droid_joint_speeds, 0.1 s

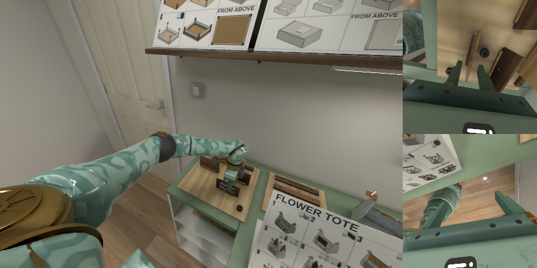R joints 1 121 -20 124 -91 63 -173, 313 -441 1064, 0 0 -100, 0 -100 0, 110. L joints 74 25 -91 66 -129 87 -67, 547 180 887, 1 -1 -100, 99 11 1, 36. Torso joints 402. Base. Head 35 34. Camera 118 51 1458, 68 48 -56, 57 -82 0

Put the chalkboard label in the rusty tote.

[0.00, 0.00, 0.00, 0.00, 0.00, 0.00, 0.00, 0.00, 0.00, 0.00, 0.00, 0.00, 0.00, 0.00, 0.00, 1.00, 0.000, 0.000, 0.000, 0.00, 0.00, 0.00]
